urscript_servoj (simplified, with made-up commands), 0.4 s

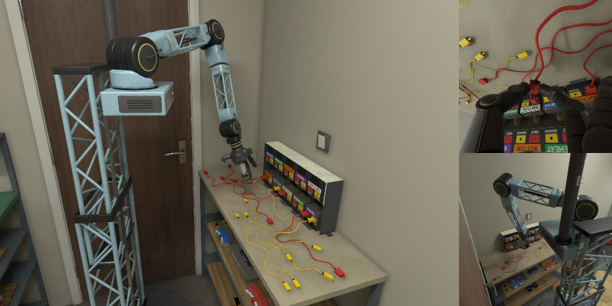R joints -57 74 -21 118 0 -20 -24, 538 236 123, 37 -10 -93, 24 97 -1, 15, tips 0 -23 175, 30 124 158, 0 16 177, -30 124 157. Torso joints 953. Base. Camera 285 -1076 737, 11 94 -34, 99 -11 2
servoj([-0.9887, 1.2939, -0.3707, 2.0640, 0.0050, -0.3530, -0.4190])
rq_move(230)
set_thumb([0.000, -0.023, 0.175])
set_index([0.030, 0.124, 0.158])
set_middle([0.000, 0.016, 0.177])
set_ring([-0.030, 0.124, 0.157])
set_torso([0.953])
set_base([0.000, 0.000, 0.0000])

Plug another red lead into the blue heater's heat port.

servoj([-0.9094, 1.3517, -0.3781, 1.9414, -0.2447, -0.4433, -0.5846])
rq_move(255)
set_thumb([0.000, 0.002, 0.164])
set_index([0.030, 0.126, 0.156])
set_middle([0.000, -0.019, 0.158])
set_ring([-0.030, 0.128, 0.154])
